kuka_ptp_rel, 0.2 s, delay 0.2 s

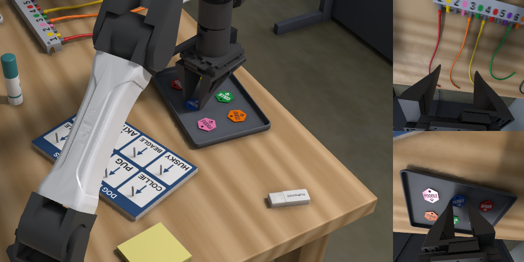R joints 33 50 56 73 90 14, 417 -55 836, 0 0 -100, -32 95 0, 30. L joints 1 28 73 83 90 0, 397 295 928, -7 1 -100, 2 100 1, 75. Camera -58 -820 1571, 40 63 -67, 86 -50 4

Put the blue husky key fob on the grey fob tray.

R: GRIP(44.4)
